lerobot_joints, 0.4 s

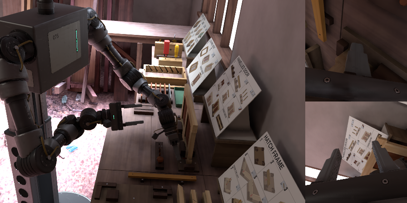R joints 32 23 -95 121 67 -23 -110, 479 -12 339, 87 48 10, 30 -36 -88, 56. L joints 29 20 -39 66 -34 -29 98, 628 159 38, 51 -38 -77, -28 78 -57, 0. Torso joints 911. Base. Camera 878 -1045 1015, -28 83 -49, 93 36 7
{"right_j1.pos": 31.9, "right_j2.pos": 23.1, "right_j3.pos": -95.3, "right_j4.pos": 121.0, "right_j5.pos": 67.2, "right_j6.pos": -23.3, "right_j7.pos": -110.4, "right_grip.pos": 51, "left_j1.pos": 29.5, "left_j2.pos": 20.0, "left_j3.pos": -38.8, "left_j4.pos": 66.1, "left_j5.pos": -34.0, "left_j6.pos": -28.9, "left_j7.pos": 98.3, "left_grip.pos": 0, "t1.pos": 910.7, "forward.pos": 0.0, "left.pos": 0.0, "turn_left.pos": 0.0}

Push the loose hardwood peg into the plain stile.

{"right_j1.pos": 31.9, "right_j2.pos": 23.1, "right_j3.pos": -95.3, "right_j4.pos": 121.0, "right_j5.pos": 67.2, "right_j6.pos": -23.3, "right_j7.pos": -110.4, "right_grip.pos": 51, "left_j1.pos": 31.1, "left_j2.pos": 18.5, "left_j3.pos": -38.7, "left_j4.pos": 61.6, "left_j5.pos": -33.2, "left_j6.pos": -27.1, "left_j7.pos": 97.2, "left_grip.pos": 0, "t1.pos": 910.7, "forward.pos": 0.0, "left.pos": 0.0, "turn_left.pos": 0.0}
